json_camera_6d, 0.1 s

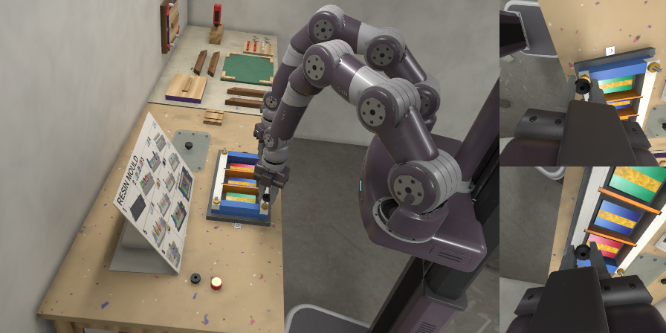R 56 -42 1336, -11 78 61, -89 19 -40, 27. L 53 94 1172, -11 78 62, -90 -34 28, 27. Base. Camera 922, 11 -78 -62
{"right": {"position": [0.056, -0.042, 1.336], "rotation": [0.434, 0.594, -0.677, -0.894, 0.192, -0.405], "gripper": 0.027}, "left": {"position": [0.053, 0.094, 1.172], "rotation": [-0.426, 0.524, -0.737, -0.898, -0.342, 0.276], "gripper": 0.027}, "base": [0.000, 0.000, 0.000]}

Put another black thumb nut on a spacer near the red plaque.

{"right": {"position": [0.066, -0.072, 1.383], "rotation": [0.449, 0.596, -0.666, -0.887, 0.204, -0.415], "gripper": 0.001}, "left": {"position": [0.056, 0.083, 1.196], "rotation": [-0.314, 0.567, -0.761, -0.943, -0.278, 0.182], "gripper": 0.000}, "base": [0.000, 0.000, 0.000]}
